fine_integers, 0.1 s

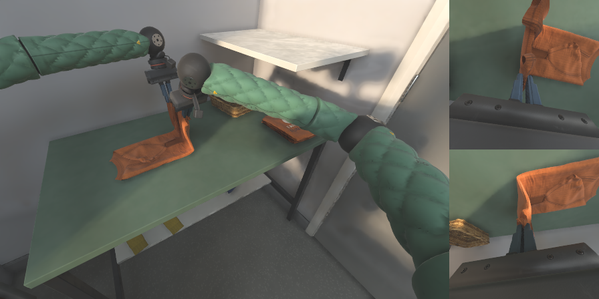R 745 176 179, 44 31 -84, -62 78 -4, 3. L 862 270 180, -13 -15 -98, -62 78 -4, 8. Base. Head 3 39. Camera 150 7 509, 77 4 -64, 5 -100 0
74515,17641,17922,-8678,24384,2030,311,86191,26999,17953,9677,-27999,1527,760,0,0,0,499,6806

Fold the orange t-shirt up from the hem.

72825,19890,18370,-8748,24086,1527,0,84429,29199,18427,9633,-28083,2136,762,-1,3,3,503,6808
